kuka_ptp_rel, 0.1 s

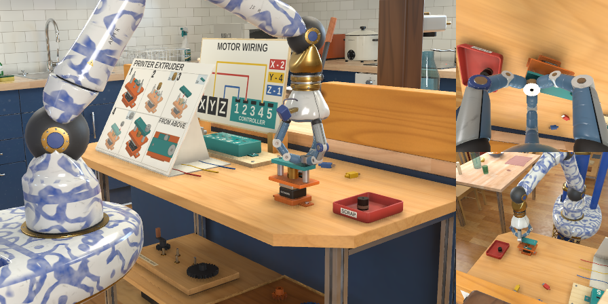R joints 36 25 2 95 -1 60 -102, 449 -270 88, 0 0 -100, 38 93 0, 19, tips 0 -19 132, 15 8 132, -15 9 132. Torso joints 478. Base. Camera -508 -945 375, 72 66 -22, 67 -74 -3

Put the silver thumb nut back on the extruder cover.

PTP_REL {A1 -1.40, A2 -0.10, A3 -2.16, A4 0.21, A5 1.54, A6 -0.25, A7 10.45}
GRIP(4.3)
